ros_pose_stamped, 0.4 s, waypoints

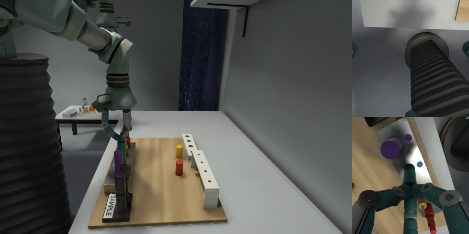R 302 -468 136, 0 1 -100, -7 100 1, 0, tips 0 -8 146, 7 4 145, -7 4 145. L 452 -25 360, 0 0 -100, 0 -100 0, 142, tips 0 82 147, 71 -41 147, -71 -41 147. Base. Camera 76 -1011 400, 58 74 -33, 79 -61 4
right_pose: {position: {x: 0.3017, y: -0.4684, z: 0.1362}, orientation: {x: -0.035, y: 0.999, z: 0.003, w: 0.001}}
right_gripper: {position: 0.0003}
right_thumb: {thumb_x: 0.0000, thumb_y: -0.0075, thumb_z: 0.1458}
right_index: {index_x: 0.0073, index_y: 0.0042, index_z: 0.1453}
right_middle: {middle_x: -0.0073, middle_y: 0.0044, middle_z: 0.1453}
left_pose: {position: {x: 0.4520, y: -0.0249, z: 0.3604}, orientation: {x: -1.000, y: -0.001, z: 0.001, w: 0.001}}
left_gripper: {position: 0.1421}
left_thumb: {thumb_x: 0.0000, thumb_y: 0.0820, thumb_z: 0.1466}
left_index: {index_x: 0.0711, index_y: -0.0411, index_z: 0.1465}
left_middle: {middle_x: -0.0711, middle_y: -0.0410, middle_z: 0.1465}
base: {forward: 0.0000, left: 0.0000, turn_left: 0.000}

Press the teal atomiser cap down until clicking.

right_pose: {position: {x: 0.3013, y: -0.4679, z: 0.1244}, orientation: {x: -0.035, y: 0.999, z: 0.003, w: 0.000}}
right_gripper: {position: 0.0025}
right_thumb: {thumb_x: 0.0000, thumb_y: -0.0095, thumb_z: 0.1467}
right_index: {index_x: 0.0082, index_y: 0.0052, index_z: 0.1462}
right_middle: {middle_x: -0.0083, middle_y: 0.0044, middle_z: 0.1462}
left_pose: {position: {x: 0.4523, y: -0.0247, z: 0.3603}, orientation: {x: -1.000, y: -0.001, z: 0.001, w: 0.000}}
base: {forward: 0.0000, left: -0.0002, turn_left: 0.000}
